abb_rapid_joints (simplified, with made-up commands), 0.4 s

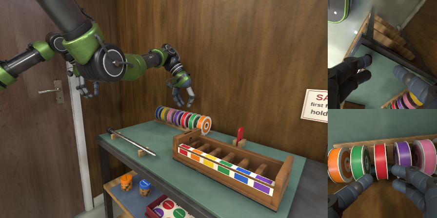R joints 4 32 72 -43 -98 -79, 685 -345 999, 24 -8 -97, 31 95 0, 26, tips 0 -22 146, 12 21 147, -12 21 147. L joints -26 -1 125 -17 -79 -140, 486 31 1044, 14 -24 -96, 97 21 9, 30, tips 0 24 146, 12 -23 147, -12 -23 147. Torso joints 727. Base. Camera -22 -604 1155, 86 45 -24, 46 -89 1
T_ROB_R: MoveAbsJ [3.9,31.7,72.3,-42.8,-98.4,-79.0], v10, fine, tool0;
T_ROB_R: g_MoveTo 26.3;
T_ROB_R: Set_thumb [0.0,-22.1,145.6];
T_ROB_R: Set_index [11.5,21.3,146.7];
T_ROB_R: Set_middle [-11.5,21.3,146.7];
T_ROB_L: MoveAbsJ [-26.5,-0.6,124.6,-16.7,-79.5,-140.4], v10, fine, tool0;
T_ROB_L: g_MoveTo 29.8;
T_ROB_L: Set_thumb [0.0,24.0,145.9];
T_ROB_L: Set_index [11.5,-22.9,146.5];
T_ROB_L: Set_middle [-11.5,-22.9,146.5];
Set_torso [726.9];
Set_base [0.0,0.0,0.0];

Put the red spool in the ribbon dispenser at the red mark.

T_ROB_R: MoveAbsJ [4.0,31.9,71.0,-42.6,-97.5,-78.3], v20, fine, tool0;
T_ROB_R: g_MoveTo 26.5;
T_ROB_R: Set_thumb [0.0,-22.4,145.7];
T_ROB_R: Set_index [11.5,21.6,146.8];
T_ROB_R: Set_middle [-11.5,21.6,146.8];
T_ROB_L: MoveAbsJ [-26.5,-0.7,124.5,-16.7,-79.3,-140.4], v10, fine, tool0;
T_ROB_L: g_MoveTo 30.2;
T_ROB_L: Set_thumb [0.0,24.3,145.9];
T_ROB_L: Set_index [11.5,-23.2,146.9];
T_ROB_L: Set_middle [-11.5,-23.2,146.9];
Set_base [0.0,0.2,0.0];
